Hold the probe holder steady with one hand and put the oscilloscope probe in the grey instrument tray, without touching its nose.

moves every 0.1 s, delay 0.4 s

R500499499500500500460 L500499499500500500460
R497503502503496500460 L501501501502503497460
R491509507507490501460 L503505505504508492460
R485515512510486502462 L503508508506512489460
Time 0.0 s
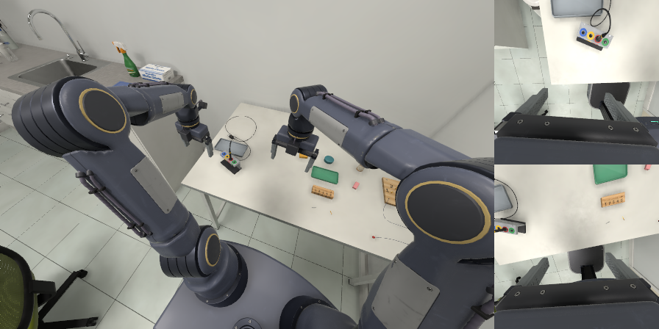C552 R535619339500600500588500452110e556545265 L450631367500600500588500452110e441540295

R482518515510485502500 L503510511507513488460
R481520517510485502500 L504510512507513488463
R480520517511485502500 L504510512507512488500
R480520517511485501500 L504510511507512488500
R479520516511485501500 L504511511507512488500
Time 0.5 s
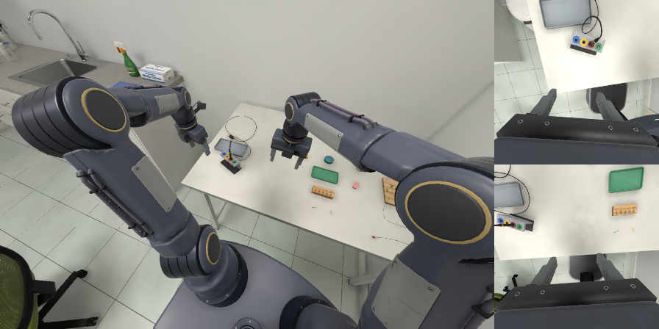C552 R530624344498599510594505465071e556545265 L451633370512599505580493441070e440540296

R479521516511485502500 L504511512508513488500
R479520516511485502500 L504510511508513488500
R479520516510485502500 L505509510507513488500
R479519516511485502500 L506510510507512488500
R480520516511485502500 L506511510507512488500
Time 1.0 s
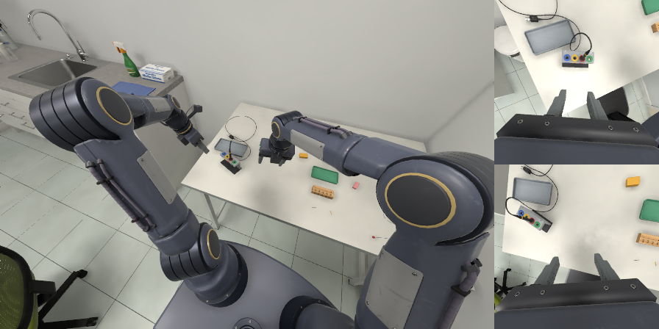C552 R519635353490596527599512494068e554548270 L453640376535593511562485423040e438543302

R479520516511485502500 L506510509507513488500
R479520516511485502500 L507510508507513488500
R479519516510485502500 L507510508507512488500
R479519515510485502500 L508510507507513488500
R479520516511485502500 L509510507507513488500
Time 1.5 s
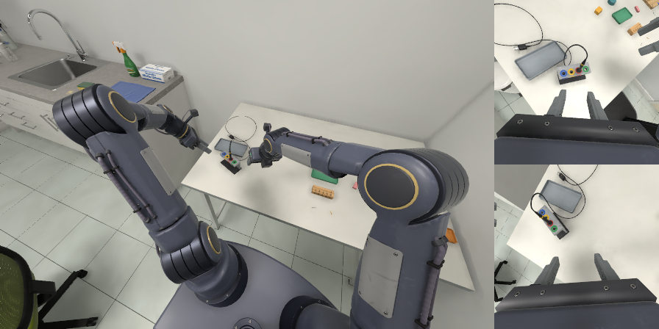C552 R508646362478589540596513524068e554554278 L456645382558581511539485409040e432551311

R479520515511485502500 L510510505507512488500
R480520515511485502500 L511510504507512488500
R482517513511485502500 L512507502507513488500
R485514511511485502500 L511504499506513489500
R490509507508489501500 L508502497505509491500
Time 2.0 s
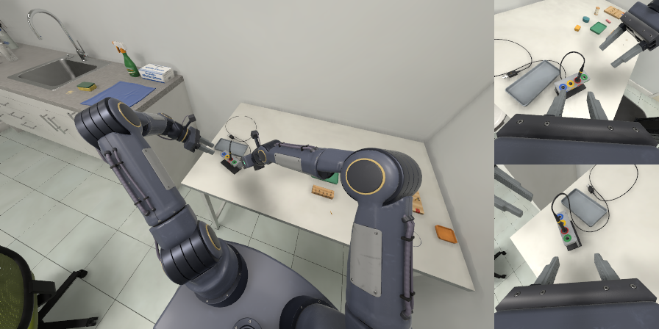C552 R498655371465581547587509549068e556565288 L459651387574567505517490402040e425563322

R496503502504495501500 L504500498
L501499498501501499500
hold
hold
hold
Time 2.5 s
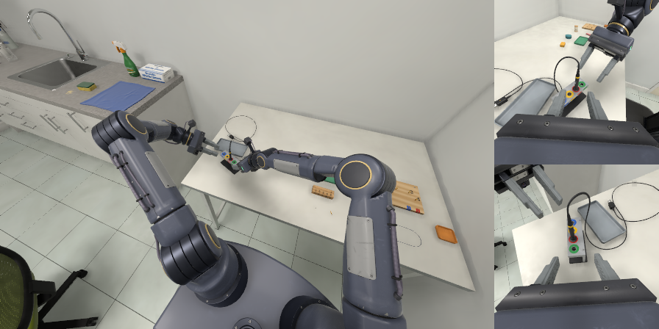C552 R489664377450571550571500571068e561581297 L465655387586550494494500400040e420576329

hold
R501498498 L501498498
hold
R501498498
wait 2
R495506504 L504501499
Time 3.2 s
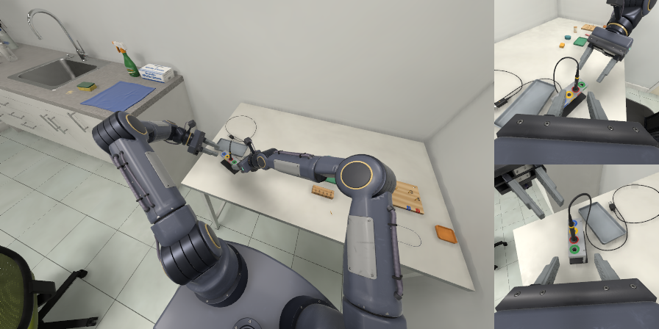C552 R489664378450570550571500571068e562581297 L465655388587550494493500400040e420577329

R490513510 L509504499499500500500
R487516512 L512505499
R489514510500500499500 L511505498
R491512507 L510504497
R494509505 L509504498
R497504502 L506502499
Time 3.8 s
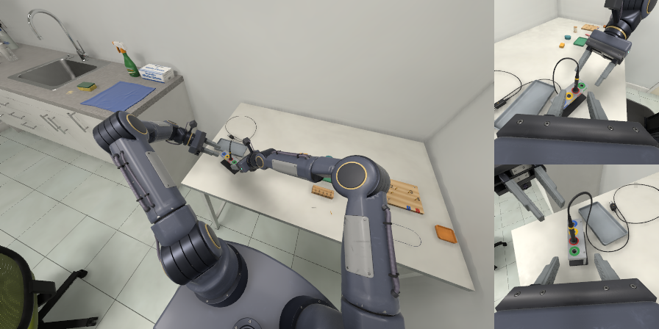C552 R487667380450570550571500571068e560585299 L467655388586550494493500400040e420577330

hold
hold
R501499499
R501499499500500501460 L501499498
R501499499500500501460 L507503498501500501500
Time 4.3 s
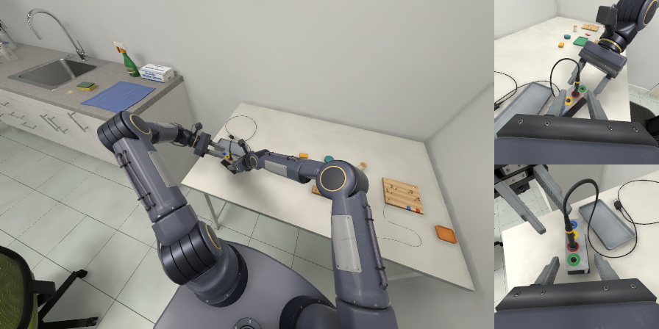C552 R483673384450571550570500571068e556592302 L471658387587550494493499400040e421578331

R501499499500500501460 L514506498
L517508497
R501499499500500500460 L516508497
R500498499500500500460 L513506498
R500498499500500500490 L510504498
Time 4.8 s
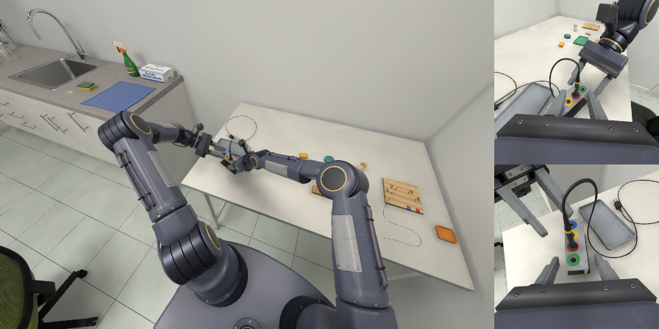C552 R483673384450571550571500571066e556592302 L473659387586550494493500400040e421578331

R500498499500500500490
R500498499500500500490 L502500498
L500499499
hold
hold
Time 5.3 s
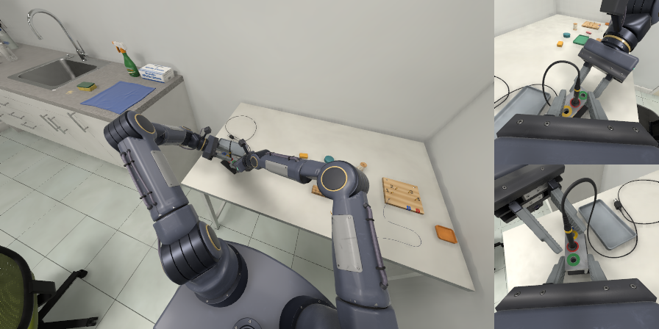C552 R483673384449571550570501571040e557592302 L480663386586550494493500400040e423579333

hold
L501499499500500500460
L501499500
hold
hold
hold
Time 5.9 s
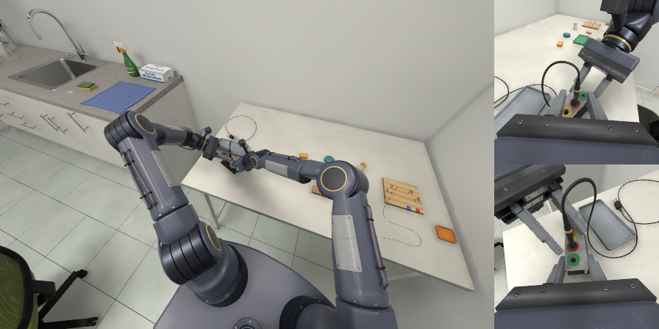C552 R483673384449571549570501571040e556592302 L480663387586550494493500400040e423579333

R500499499501500500500
hold
hold
L500493499
L500487499
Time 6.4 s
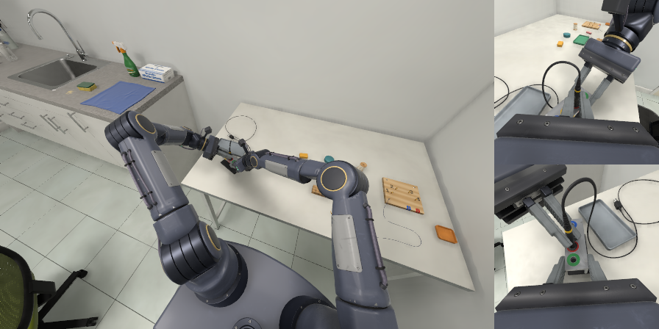C552 R483673384450571549570501571040e556592302 L480663387586550494493500400009e423579333

L500478498501500499500
L501471498
L501466499500500500500
L501466500500501501500
L500472505502502507500
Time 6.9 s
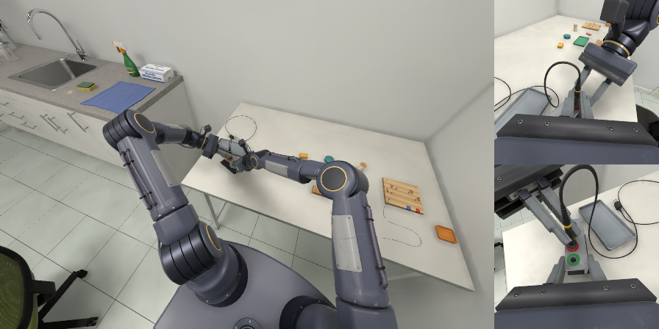C552 R483673384449570550570501571040e556592302 L480660387586550494493500400009e423578332

L500481512504503514500
L500491518505504518500
L500499521506504519500
L500504523506504519500
L499506522506504518500
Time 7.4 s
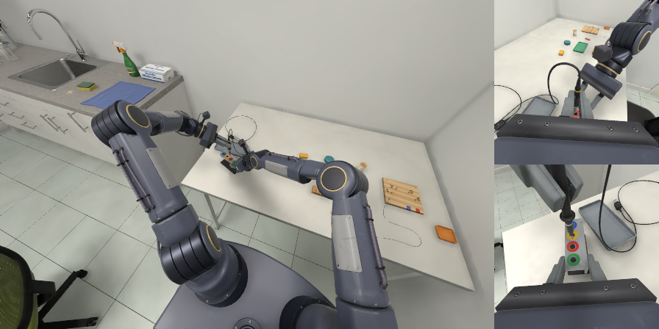C552 R483673384449570550570501571040e556592302 L480644389583556494491502400009e426568327

L499509521505504518500
L499510520505504519500
L500512519506504519500
L500513519506504519500
L499515517506504518500
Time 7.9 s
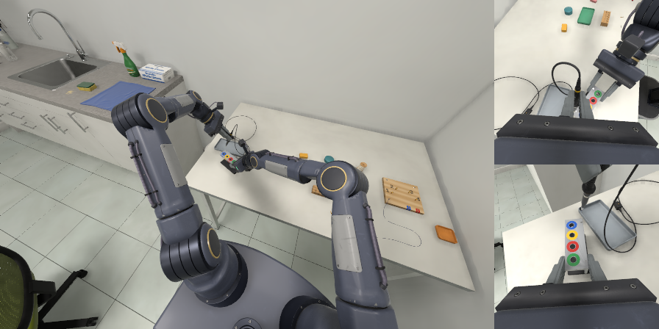C552 R483673384449570550571501571040e556592302 L479645399562578495483507402009e436566331

L499515516506504518500
L499517515506504519500
L500518514506504519500
L500519512506504518500
L499519511506504518500
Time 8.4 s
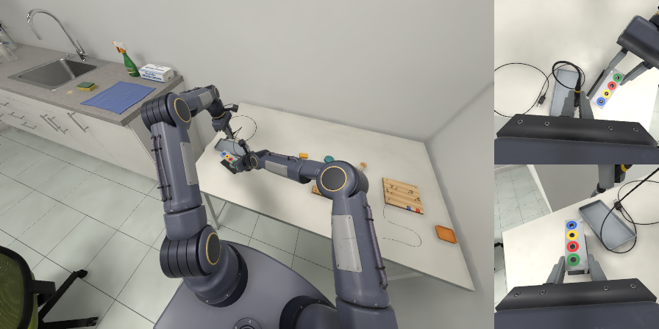C552 R483673384449570550571501571040e556592302 L479653411529596500472509404009e449568337

L499520509505504519500
L499521507505504519500
L499522505506504519500
L499522503506504518500
L500521502506504518500
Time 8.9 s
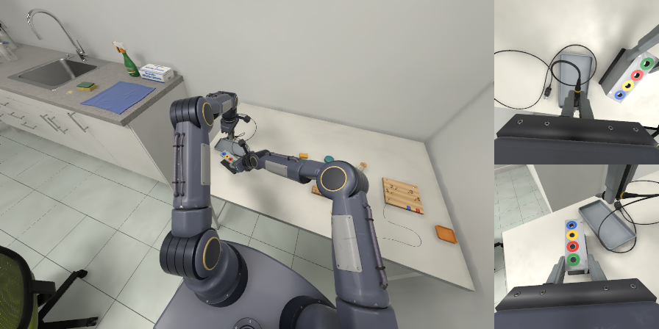C552 R483673384449570550570501571040e556592302 L478663418497599509462507408009e463573342

L500517501505504517500
L500509499503503511500
hold
L499499499501500501500
L500499499
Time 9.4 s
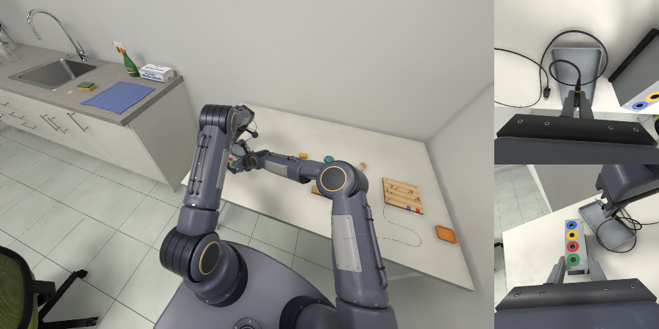C552 R483673384449570550570501571040e556592302 L478675421465592520454502411009e479579344

hold
hold
L501506498
L501513498499499500500
L501515498
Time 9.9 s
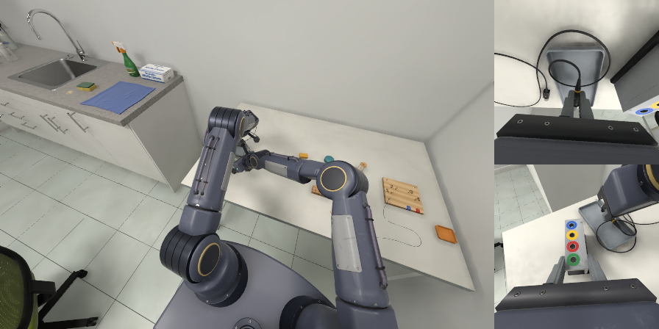C552 R483673384449570550571501571040e556592302 L477677422459588523452501412009e484582344

L501512499
L501508499
L500504499
hold
hold
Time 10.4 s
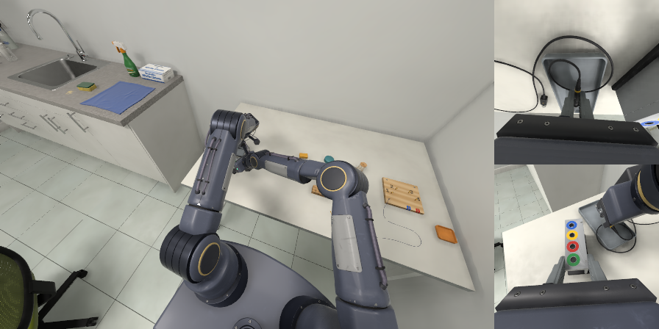C552 R483673384449570550570500571040e556592302 L478682421459589522453500412009e485585345

L500499498
hold
R501498498500500500528 L500499499500500501520
hold
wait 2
R500500499
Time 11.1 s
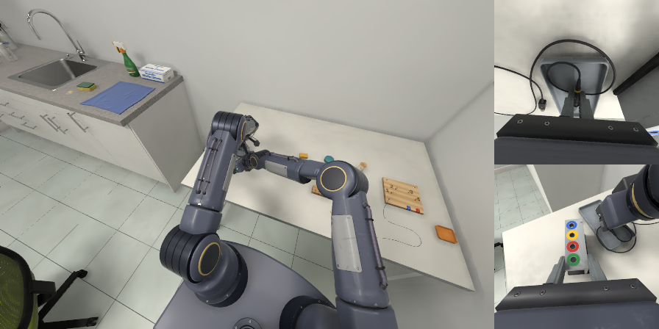C552 R483673384449570550570500571040e556592302 L478684421459589522453500412009e485587346

R500500499
hold
hold
hold
hold
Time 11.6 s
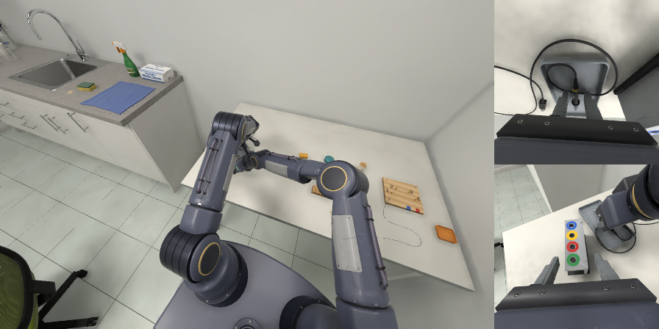C552 R483673384449570550570501571068e556592302 L478684421458588522453499412028e486587346

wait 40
R501498498 L500497499
R506491493 L500488499
R512483488 L501476498
R518473482 L501462498
R521467478 L501452499
R520462479 L500448499
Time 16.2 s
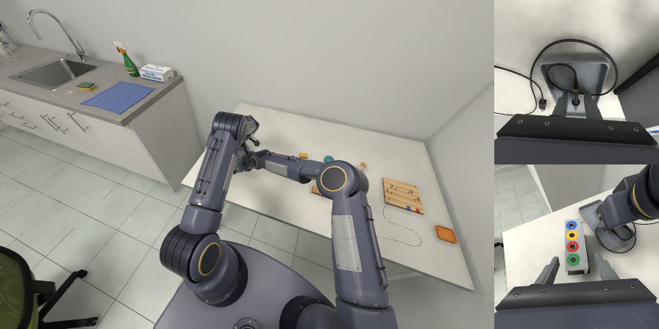C552 R483673384449570550570501571068e556592302 L478684421458588522453499412029e485587346

R517463482 L500451498
R510476488 L500469499
L501487499
hold
hold
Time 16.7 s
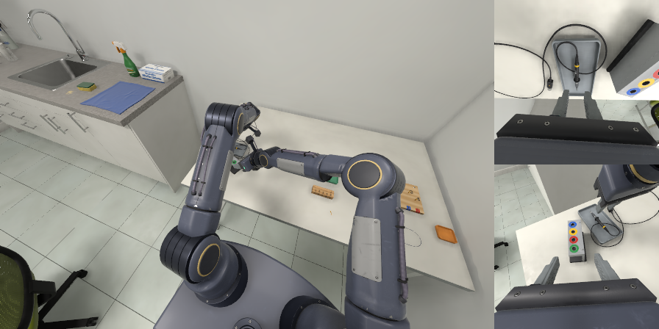C552 R491659375449570550571500571068e565577295 L478665421458588522453500412029e483576342

hold
hold
hold
hold
hold
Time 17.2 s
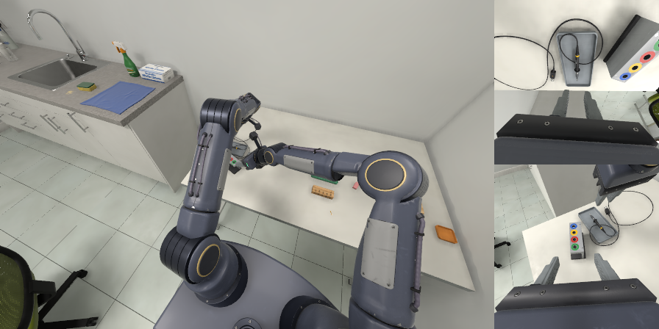C552 R494653373449570550571501571068e568572291 L478657421458588522453499412029e482572340

hold
hold
hold
hold
hold
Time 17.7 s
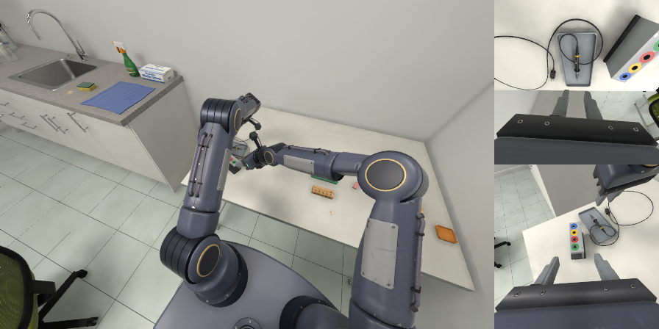C552 R494653373449570550570501571068e568572292 L478657421458588522453499412029e482572340

hold
hold
hold
hold
hold
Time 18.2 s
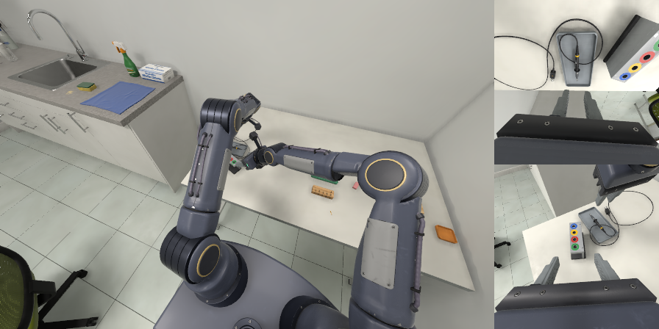C552 R494653373449570550570501571068e568572292 L478657421458588522453499412029e482572340

done
